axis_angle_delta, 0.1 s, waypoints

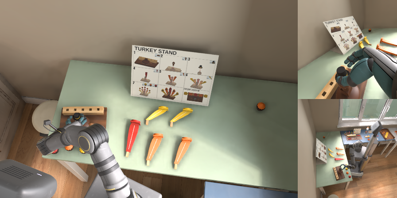R 325 416 164, 68 44 -59, 55 -83 1, 38, tips 13 14 104, 17 65 105, 4 65 105. Base. Camera -3 -155 1474, 38 21 -90, 43 -90 -2

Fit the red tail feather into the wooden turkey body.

position: -2.3 -2.7 2.6; rotation: 0.95 0.25 -0.20 0.2; gripper: 4.0; thumb: 0.0 -0.2 0.0; index: 0.1 0.2 0.0; middle: 0.0 0.2 0.0
base: 0.0 0.0 0.0
